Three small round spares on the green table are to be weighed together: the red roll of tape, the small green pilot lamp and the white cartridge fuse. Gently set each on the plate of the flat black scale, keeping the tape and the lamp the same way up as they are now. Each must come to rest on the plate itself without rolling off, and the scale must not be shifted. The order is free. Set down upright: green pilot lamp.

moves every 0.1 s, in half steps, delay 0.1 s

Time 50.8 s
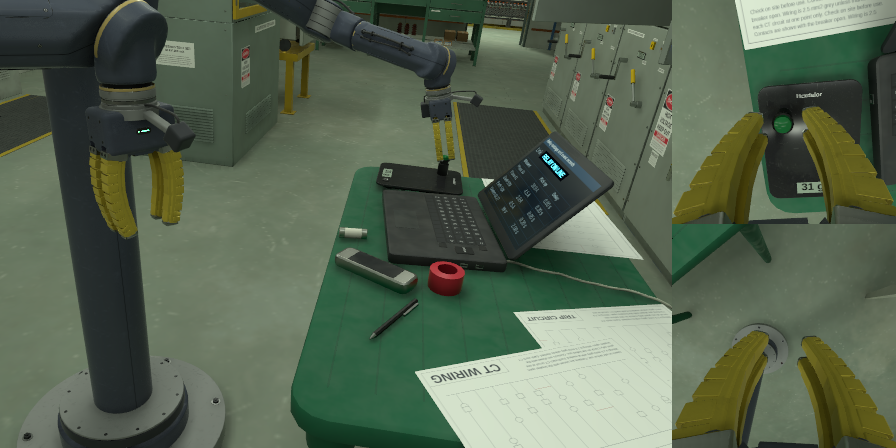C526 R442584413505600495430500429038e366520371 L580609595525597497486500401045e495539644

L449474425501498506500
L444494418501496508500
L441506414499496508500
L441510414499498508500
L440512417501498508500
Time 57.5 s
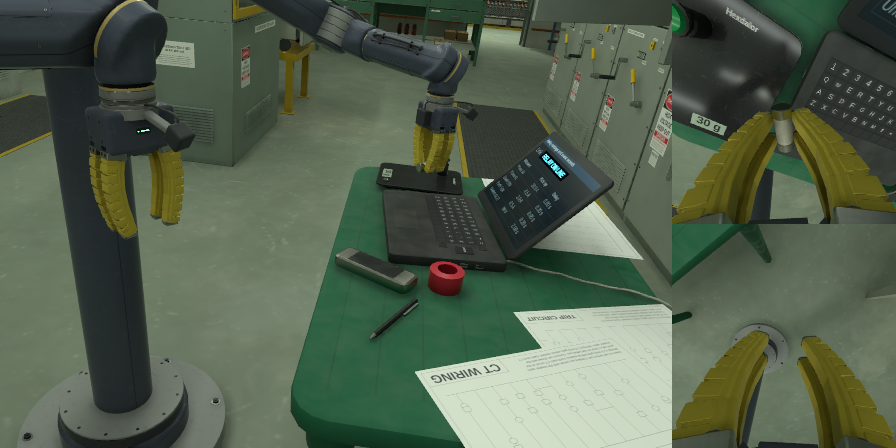C526 R442584413505600495430500429038e366520371 L568612568499600500546500411018e504543624

L546522557500490498500
L531528539500492498500
L518532523502494498500
L510528511
L505520505
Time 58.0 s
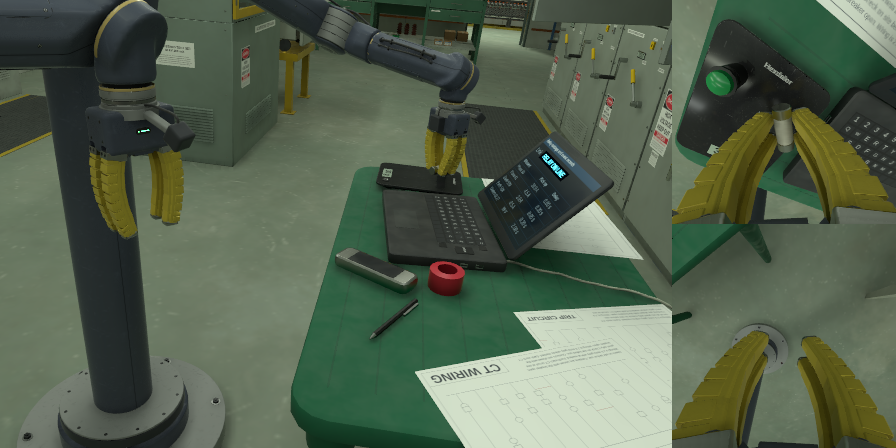C526 R442584413505600495430500429038e366520371 L576619578500600500552500415018e504544623

L500510502500500500500
hold
hold
L500510500
L500520500
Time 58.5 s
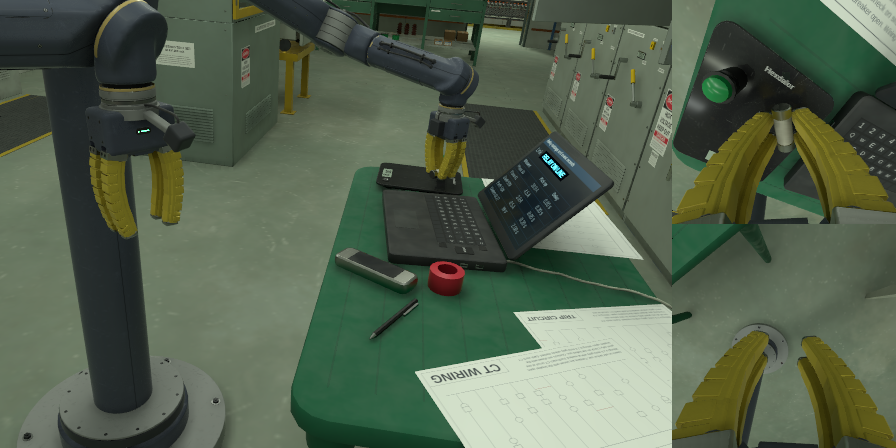C526 R442584413505600495430500429038e366520371 L576621579500600500552500415018e504545622

L500522498
L500516498
L500510500
L500506502
L500504502
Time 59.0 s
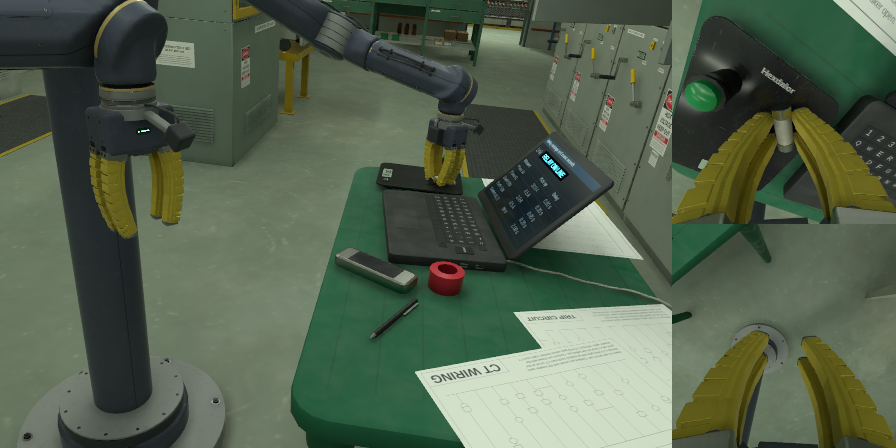C526 R442584413505600495430500429038e366520371 L576625578500600500552500415018e503547621

L500502500
hold
hold
L500502500500500500521
hold
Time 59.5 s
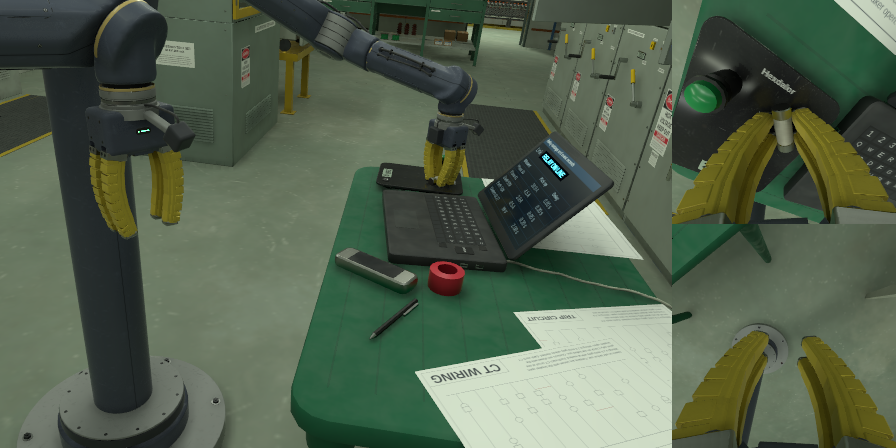C526 R442584413505600495430500429038e366520371 L576625579500600500552500415019e503547620

hold
hold
hold
L500500500
hold
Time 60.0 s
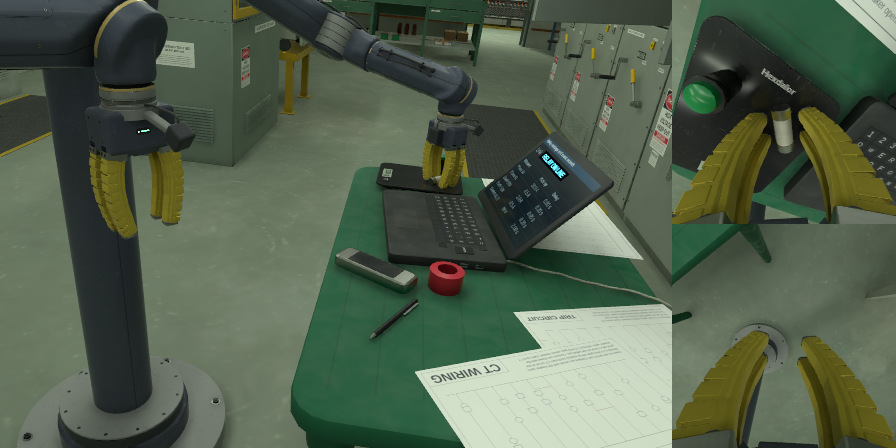C526 R442584413505600495430500429038e366520371 L576625578500600500552500415038e503547620

hold
hold
hold
L500484500
L499468496500502500500
